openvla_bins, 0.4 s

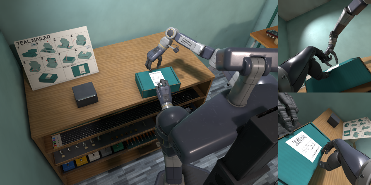R 92 -156 1370, 0 66 75, -91 30 -27, 34, tips 15 21 125, 24 71 126, 6 70 125, -9 40 66, -21 39 59. L 138 -44 1261, -13 -48 87, 13 86 50, 36, tips 5 -13 124, 24 -64 125, 6 -64 125, -10 -40 66, -21 -39 60. Base. Camera 1839, 1 -66 -75

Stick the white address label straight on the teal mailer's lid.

128 128 128 128 128 128 88 128 128 128 128 128 128 128 128 128 128 128 128 128 128 128 136 140 144 127 141 142 55 137 112 129 128 128 128 128 128 128 128 128 128 128 128 128 128 128 128
